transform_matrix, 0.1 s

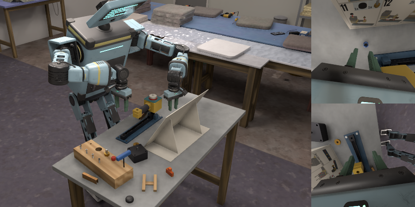R 424 -157 168, 0 -1 -100, -99 -12 0, 54. L 501 174 72, 0 1 -100, -19 -98 -1, 31. Base. Camera 1638 -1111 1042, -62 62 -48, 70 71 2
right matrix: 0.116 -0.993 0.005 0.424 -0.993 -0.116 -0.006 -0.157 0.007 -0.004 -1.000 0.168; gripper: 0.054
left matrix: 0.981 -0.193 0.002 0.501 -0.193 -0.981 0.007 0.174 0.000 -0.007 -1.000 0.072; gripper: 0.031
base: 0.000 0.000 0.000

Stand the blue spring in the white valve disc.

right matrix: 0.115 -0.993 0.002 0.422 -0.993 -0.115 -0.010 -0.208 0.011 -0.001 -1.000 0.158
left matrix: 0.979 -0.206 0.005 0.509 -0.206 -0.979 0.002 0.165 0.005 -0.003 -1.000 0.054
